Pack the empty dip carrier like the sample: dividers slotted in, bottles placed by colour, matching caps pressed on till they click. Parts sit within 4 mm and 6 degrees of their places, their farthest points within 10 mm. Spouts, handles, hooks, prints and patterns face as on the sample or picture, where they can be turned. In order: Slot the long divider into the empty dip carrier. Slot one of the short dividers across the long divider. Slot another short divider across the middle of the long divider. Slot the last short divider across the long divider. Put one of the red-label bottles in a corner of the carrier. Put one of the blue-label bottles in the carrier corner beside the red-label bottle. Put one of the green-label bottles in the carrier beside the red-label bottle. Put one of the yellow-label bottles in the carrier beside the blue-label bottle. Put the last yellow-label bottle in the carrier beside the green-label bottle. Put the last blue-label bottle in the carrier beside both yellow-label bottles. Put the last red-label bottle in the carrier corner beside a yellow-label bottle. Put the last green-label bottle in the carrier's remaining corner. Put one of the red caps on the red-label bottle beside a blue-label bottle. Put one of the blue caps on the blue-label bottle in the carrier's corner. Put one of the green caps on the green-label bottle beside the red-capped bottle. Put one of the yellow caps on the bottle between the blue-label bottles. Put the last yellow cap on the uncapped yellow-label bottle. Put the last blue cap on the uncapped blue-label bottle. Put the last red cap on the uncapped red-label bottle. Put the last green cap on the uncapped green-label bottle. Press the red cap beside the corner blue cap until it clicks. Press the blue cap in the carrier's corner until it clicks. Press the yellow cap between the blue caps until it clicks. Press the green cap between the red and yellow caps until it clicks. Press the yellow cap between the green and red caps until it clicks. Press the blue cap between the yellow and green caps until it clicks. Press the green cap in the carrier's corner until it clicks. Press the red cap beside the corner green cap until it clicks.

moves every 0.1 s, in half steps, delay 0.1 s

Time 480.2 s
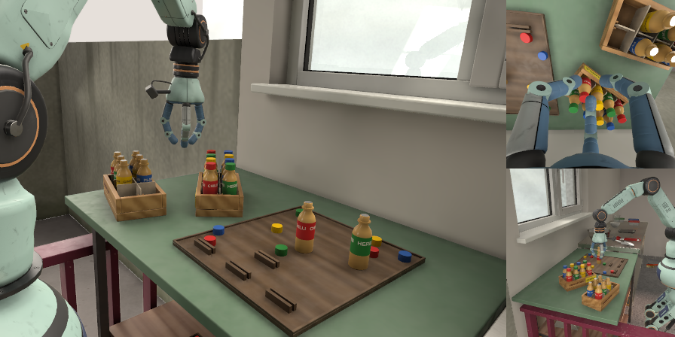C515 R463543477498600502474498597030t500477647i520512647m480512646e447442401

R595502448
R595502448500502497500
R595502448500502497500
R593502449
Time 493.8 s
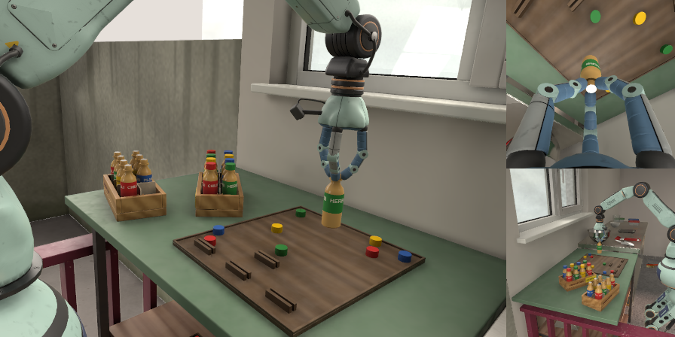C515 R543544431501600501544499590012t500486646i514508646m489506646e479447385

R399486550499480501500t500513493i483490490m516492490
R401486548500480500500t500515493i482489489m518491489
R401486548501482501500
R401486548500482503500
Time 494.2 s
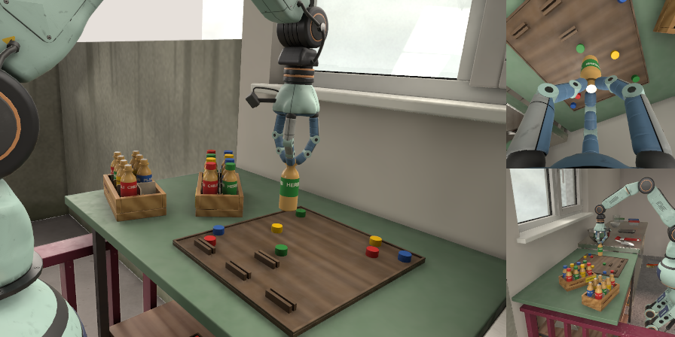C515 R521541442502600500530499595012t500486646i514508646m489506646e468440386

R401488548499480501500
R401488548500480500500
R401488548501480501500
R399486550500480503500
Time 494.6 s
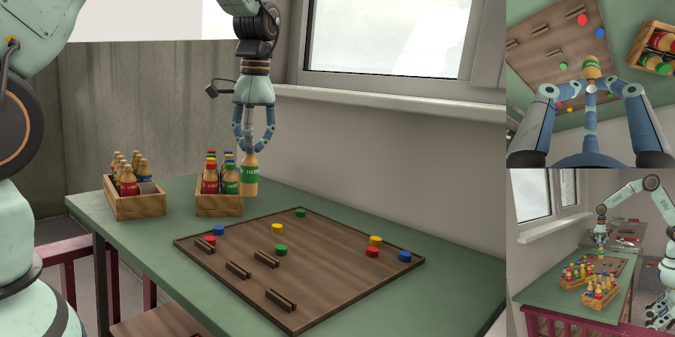C515 R500539453502600500516500599012t500487646i514508646m489506646e458437387

R401486548499482501500
R402488550500482500500
R402488550501482501500
R404488548500480503500
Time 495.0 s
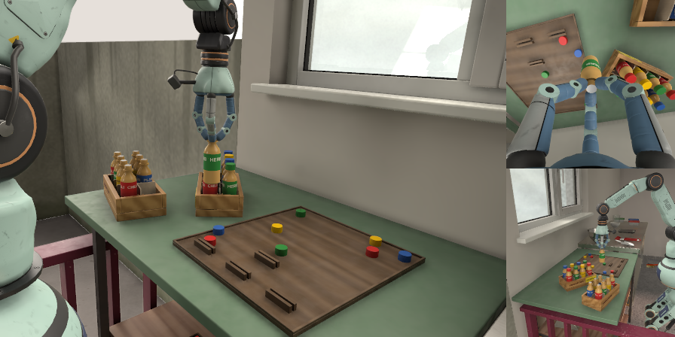C515 R478536464502600500502500600012t500487646i514508646m489506646e451436390

R401488548500480503500
R401490548501482501500
R401494548501482501500
R404502548501480501500
